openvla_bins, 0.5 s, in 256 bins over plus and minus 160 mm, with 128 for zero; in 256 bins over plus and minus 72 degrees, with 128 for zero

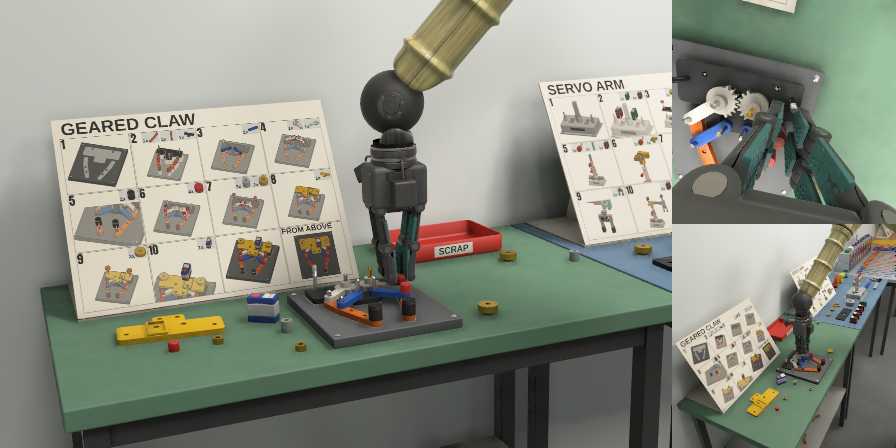R 85 59 1308, 4 97 24, 96 -10 24, 14. Base. Camera 1188, -4 -97 -24

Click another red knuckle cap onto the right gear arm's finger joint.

128 138 131 128 128 128 0 128 128 128
